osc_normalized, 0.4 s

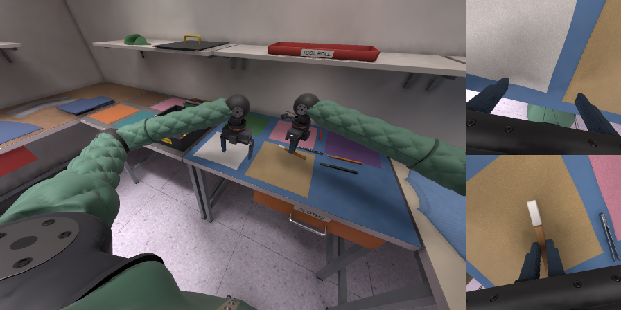R 752 15 821, 0 0 -100, 93 -36 0, 12. L 620 234 831, 0 0 -100, 0 -100 0, 110. Base. Camera 140 37 1268, 69 31 -66, 41 -91 0

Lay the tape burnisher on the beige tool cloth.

[-0.026, 0.106, -0.045, -0.002, -0.003, 0.357, 1.00, 0.000, 0.000, 0.000, 0.000, 0.000, 0.000, -1.00, 0.000, 0.000, 0.000]
